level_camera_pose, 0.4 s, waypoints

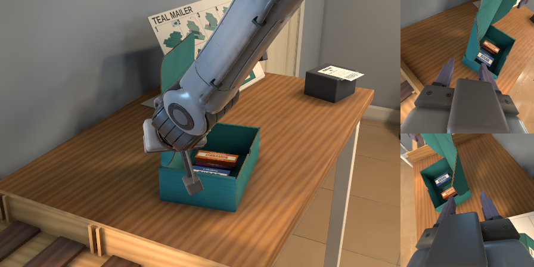R 47 431 1237, -53 58 -62, -76 1 65, 60. L -56 431 853, -15 58 80, 98 -1 19, 60. Base. Camera 1457, 0 43 90, 100 0 0
R512608559447558438424501565060 L486608463485558580598499519060 B500500500

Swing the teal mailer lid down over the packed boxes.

R499607558478557421404501527060 L475607471521558579597499476060
